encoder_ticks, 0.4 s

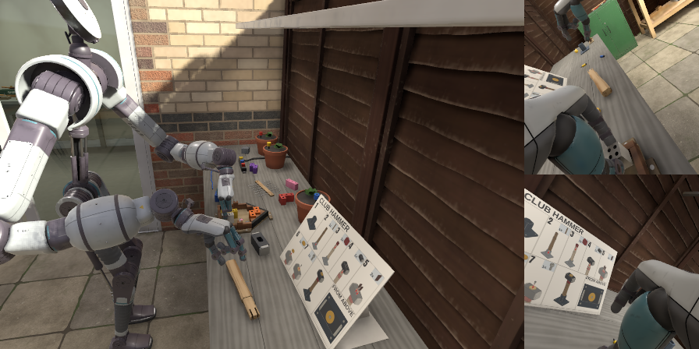R joints -18 46 17 121 -4 -54 58, 518 -599 950, 37 -28 -88, 76 -46 47, 36, tips 22 19 153, 22 96 155, 8 54 93. L joints 41 13 -53 94 56 -69 -36, 536 -176 841, 2 -5 -100, -3 100 -5, 9, tips 21 -37 153, 24 -77 155, 9 -55 79. Torso joints 561. Base. Camera 453 -1340 1571, 19 89 -42, 98 -20 2
1845,2576,2236,3421,2007,1436,2708,36,22,19,153,22,96,155,8,54,93,2511,2200,1447,3122,2685,1258,1639,9,21,-37,153,24,-77,155,9,-55,79,561,0,0,2048

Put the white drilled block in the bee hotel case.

1845,2576,2236,3421,2007,1436,2708,36,22,19,153,22,96,155,8,54,93,2506,2199,1444,3113,2682,1268,1631,0,23,-49,150,26,-66,152,9,-55,78,561,0,0,2048
